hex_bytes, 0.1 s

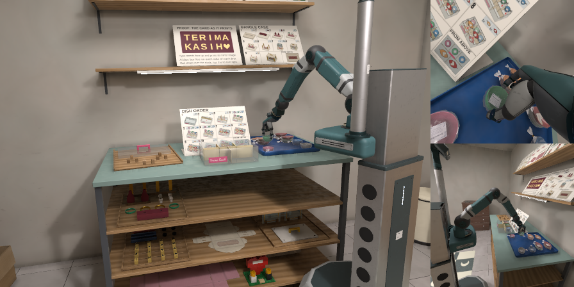R 315 381 1894, -4 100 -1, -41 0 91, 40, tips 15 7 125, 15 81 125, 7 44 65. Base. Camera 466, -1 22 98, 100 3 0

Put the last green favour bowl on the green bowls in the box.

8DE7EE78D8008007A8BC8800800800800800800800800800800800800
